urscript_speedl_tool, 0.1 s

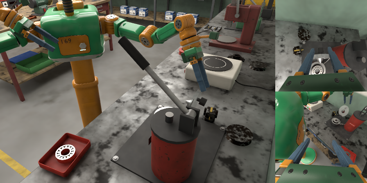R -343 308 803, 74 67 10, 15 -2 -99, 80. L 222 404 620, 31 83 -46, -48 -28 -83, 47. Camera 637, -2 56 83, 100 3 0

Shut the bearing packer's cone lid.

speedl(in_tool([0.000, 0.000, 0.000, 0.00, 0.00, 0.00]), a=5) # right
rq_move(0) # right
speedl(in_tool([-0.024, -0.019, 0.115, -0.12, -0.06, -0.06]), a=5) # left
rq_move(106) # left
